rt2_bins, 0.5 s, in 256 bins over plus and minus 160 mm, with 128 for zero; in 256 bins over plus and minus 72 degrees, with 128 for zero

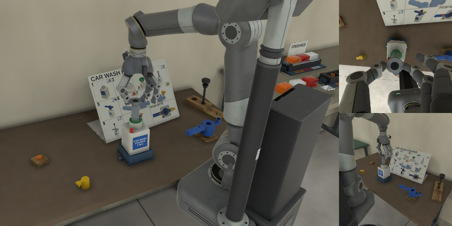R 495 37 276, 0 3 -100, -26 -97 -3, 41, tips 0 -35 177, 30 60 178, 0 29 178, -30 60 178. Base. Camera -362 815 911, 56 -64 -52, -73 -69 6

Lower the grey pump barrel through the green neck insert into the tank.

0 128 128 80 128 128 128 211 128 128 128 128 128 128 128 128 128 128 128 128 128 128 128
